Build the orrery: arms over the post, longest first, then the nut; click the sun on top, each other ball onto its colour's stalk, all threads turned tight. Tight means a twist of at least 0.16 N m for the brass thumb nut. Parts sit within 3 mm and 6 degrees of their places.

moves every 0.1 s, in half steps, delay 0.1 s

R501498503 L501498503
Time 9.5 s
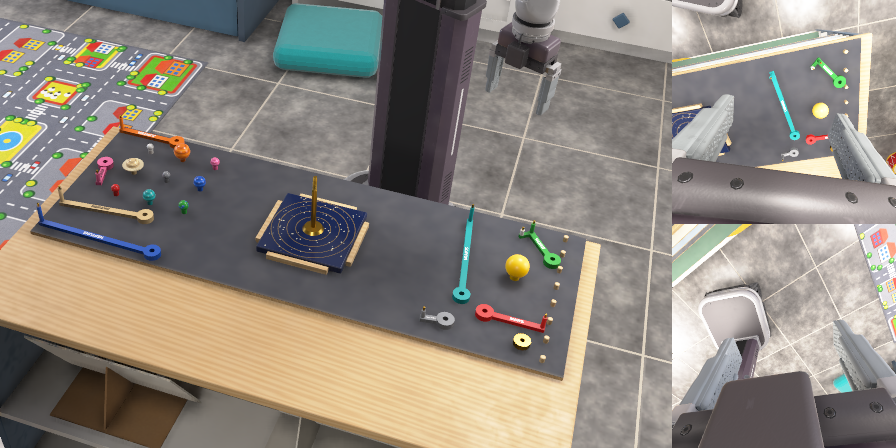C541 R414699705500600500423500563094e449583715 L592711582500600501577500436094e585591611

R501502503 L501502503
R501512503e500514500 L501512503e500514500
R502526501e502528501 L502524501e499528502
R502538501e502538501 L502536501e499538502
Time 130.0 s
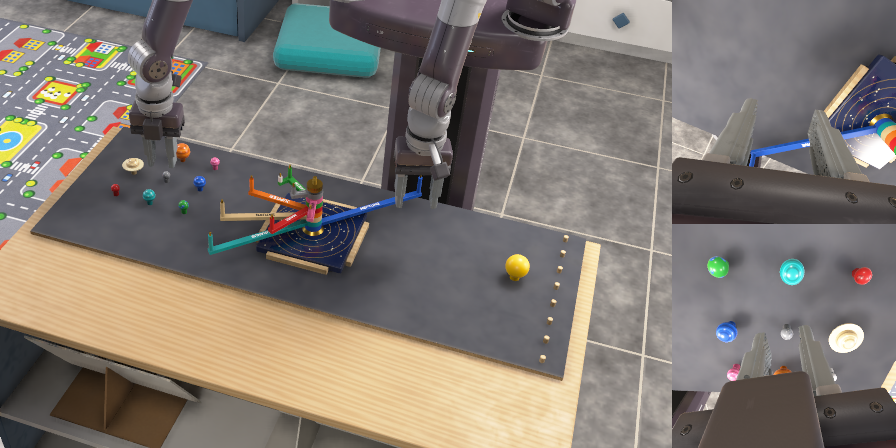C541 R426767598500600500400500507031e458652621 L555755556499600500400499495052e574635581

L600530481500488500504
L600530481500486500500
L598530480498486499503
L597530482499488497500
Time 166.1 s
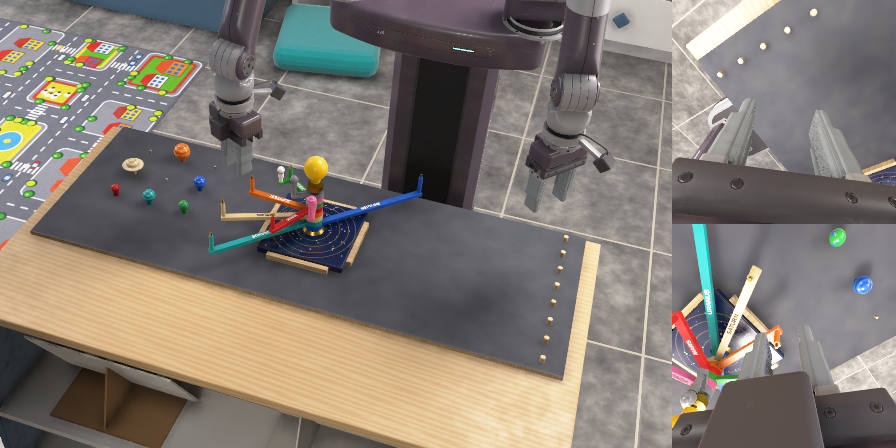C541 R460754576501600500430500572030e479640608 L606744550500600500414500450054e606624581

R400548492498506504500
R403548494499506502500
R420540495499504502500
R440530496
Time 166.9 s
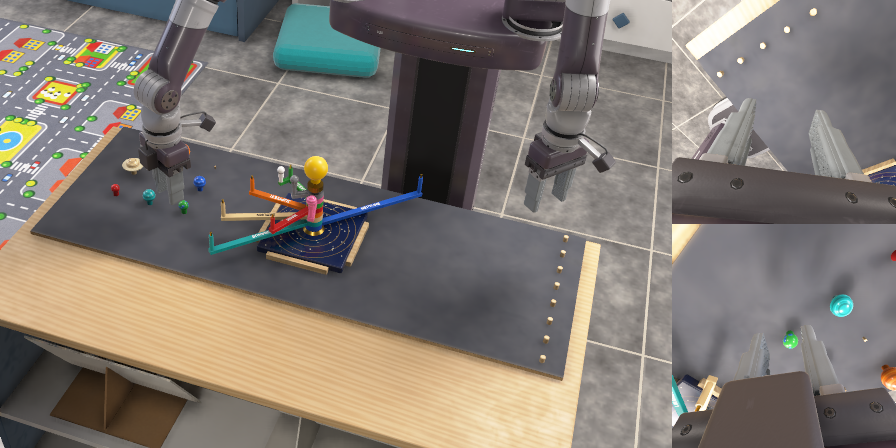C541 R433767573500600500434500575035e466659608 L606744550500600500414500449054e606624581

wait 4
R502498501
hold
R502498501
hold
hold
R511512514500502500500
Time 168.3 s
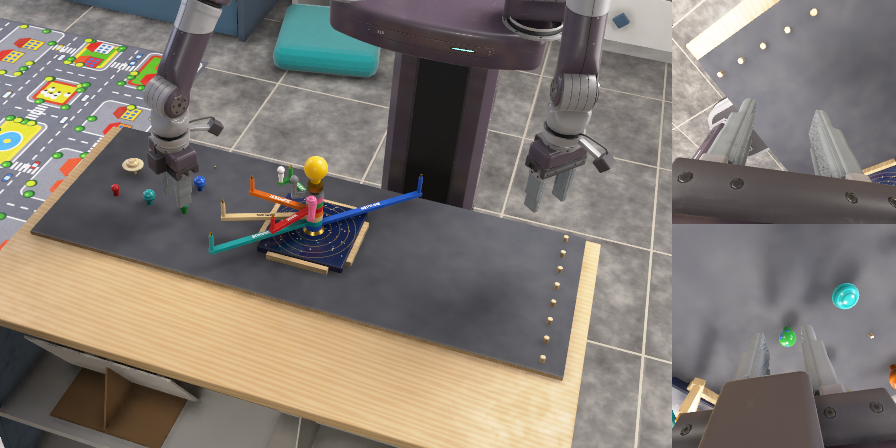C541 R437774577500600500434500575035e466663608 L606744550500600500414500450054e606624581

R503530504
R502516501
R502502501
hold
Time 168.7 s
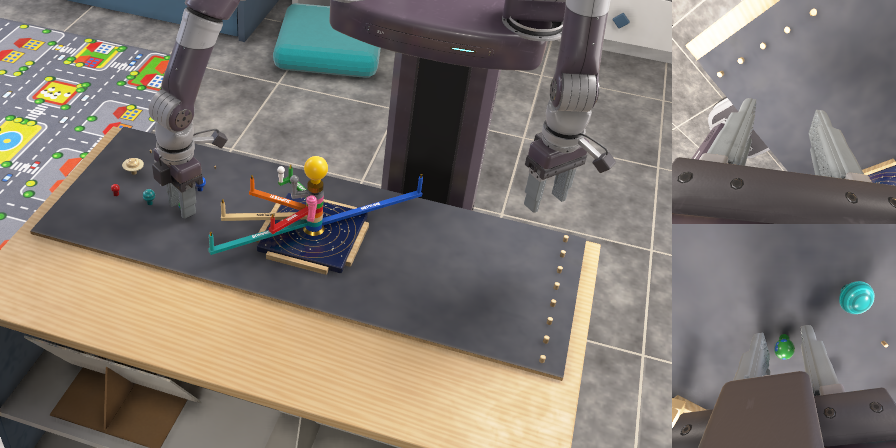C541 R437780578500600500435500576035e465666608 L606744550500600500414500450054e606624581

hold
hold
R500498500500500500466
hold
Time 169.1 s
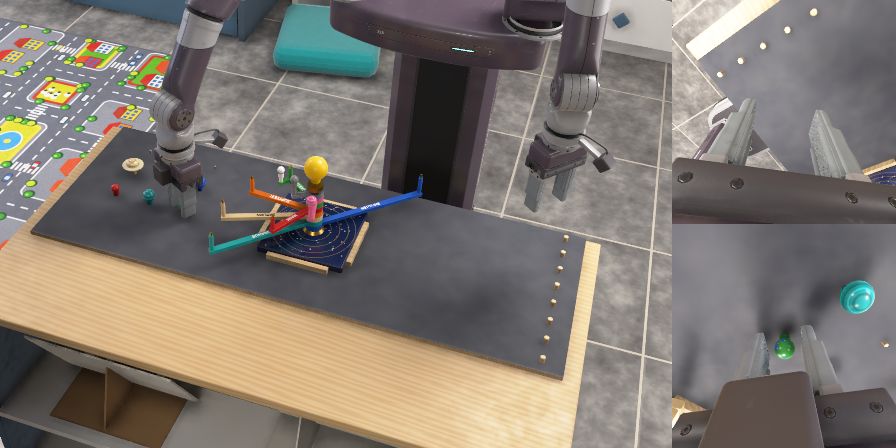C541 R437780578500600500435500576027e465666608 L606744550500600500414500450054e606624581

hold
R501498503
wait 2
R502476501
R504450502
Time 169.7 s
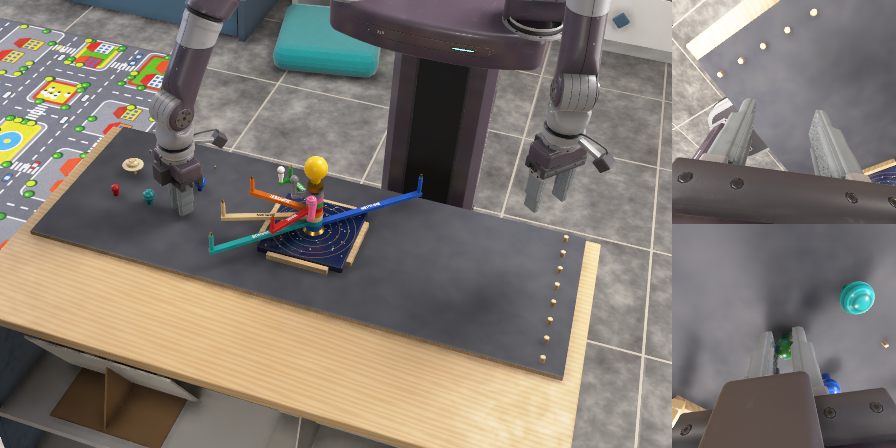C541 R437779578500600500435500576018e466665608 L606744550500600500414500449054e606624581

R514428502
R530416501500502500500
R553418501
R570426502501504498500
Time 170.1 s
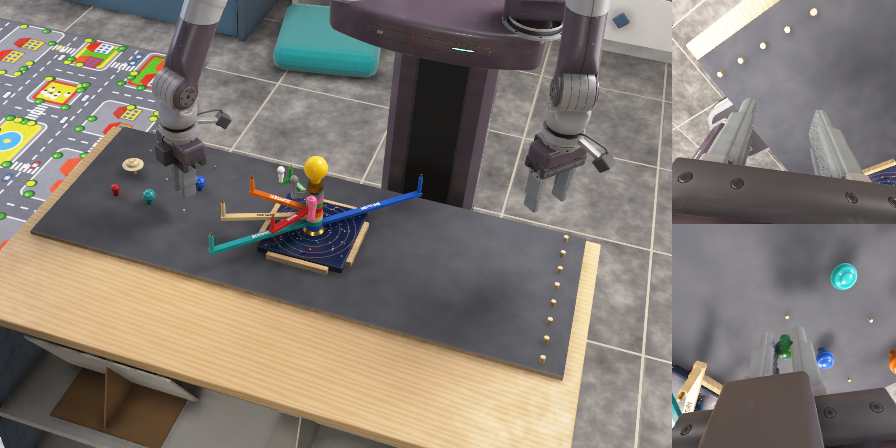C541 R442764578499600499435500576018e471648610 L606744550500600500414500449054e606624581

R581438501
R592450502501502498500
R597460502501502498500
R599466501501504498500
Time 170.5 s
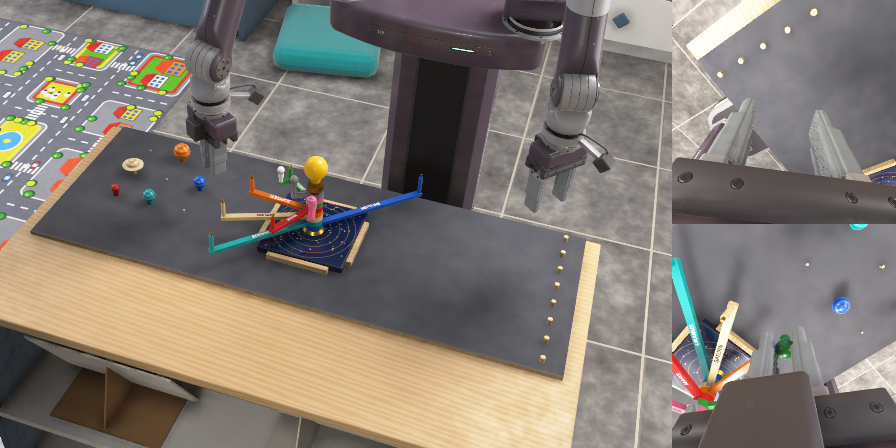C541 R460752578499600499437500578018e483635610 L606744550500600500414500449054e606624581

R601470502
R598476503501502498500
R579490502501502498500
R555502502
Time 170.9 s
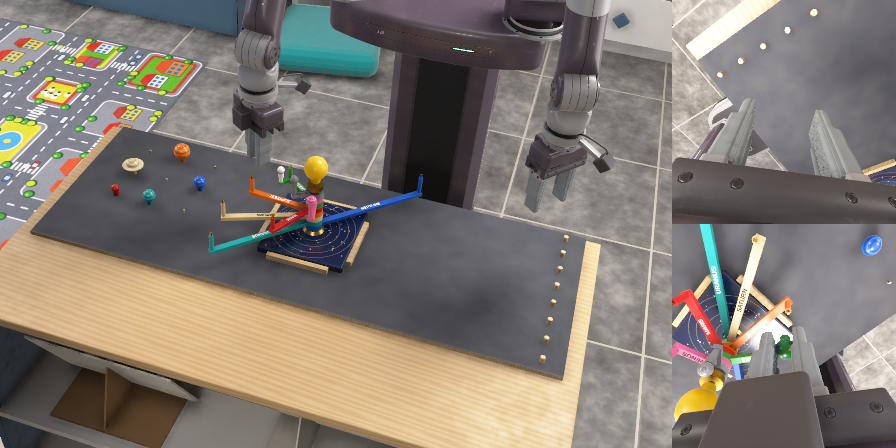C541 R480746578499600500439500579018e495628610 L606744550500600500414500450054e606624581

R528504502
R508502502
hold
hold
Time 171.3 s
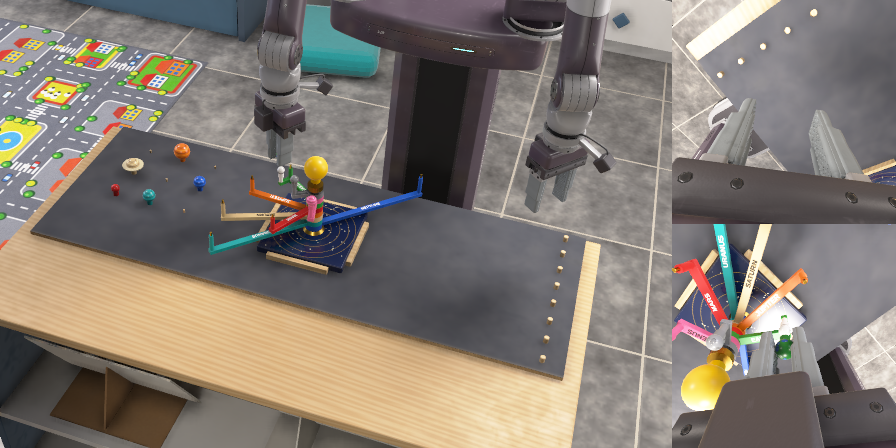C541 R485747578500600500439500579018e497628609 L606744550500600500414500450054e606624581

R501498503
hold
hold
R513502510
R524508520
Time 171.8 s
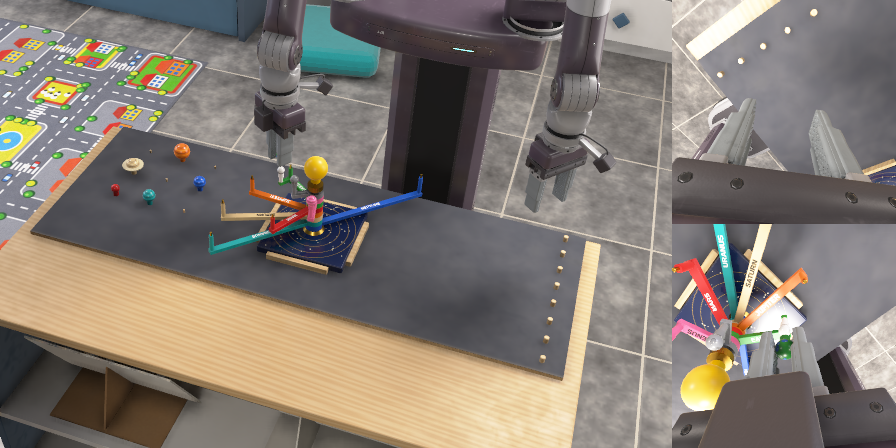C541 R487747579500600500439500579018e498628609 L606744550500600500414500450054e606624581

R522510519
R515512511
R506516505
R501516503
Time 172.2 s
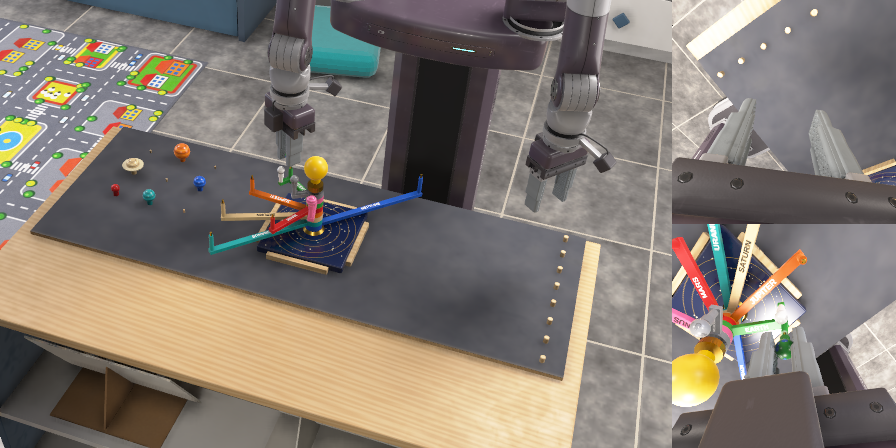C541 R490751582500600500439500579018e499630608 L606744550500600500414500450054e606624581

R499508502
hold
hold
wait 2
R499504502
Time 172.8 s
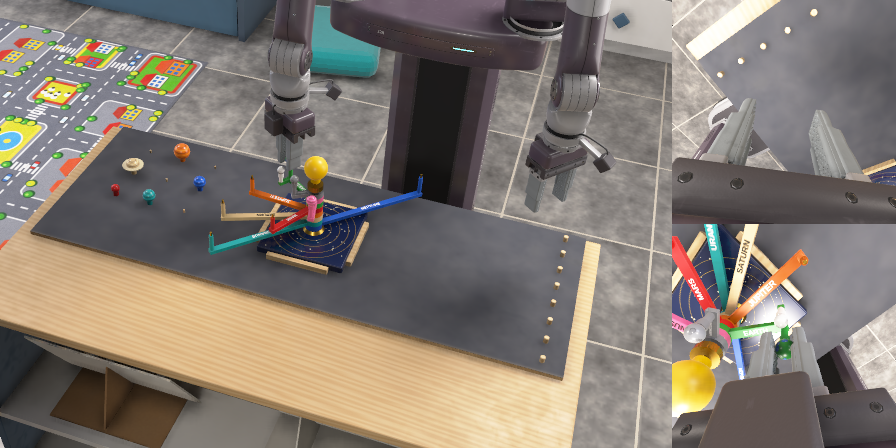C541 R490752582500600500439500579018e499631608 L606744550500600500414500450054e606624581

R499510502
R501512503
R499514502
R499516502
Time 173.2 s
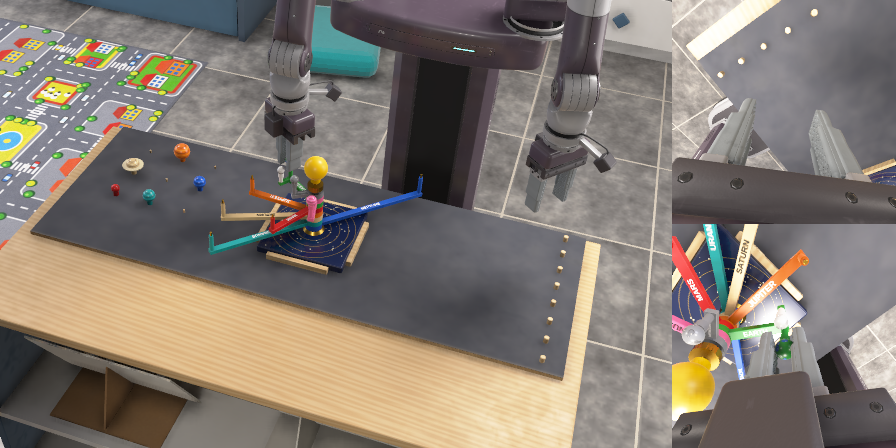C541 R490752582500600500439500579018e498631607 L606744550500600500414500450054e606624581

hold
hold
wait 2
R499506502
R499498502500500500512
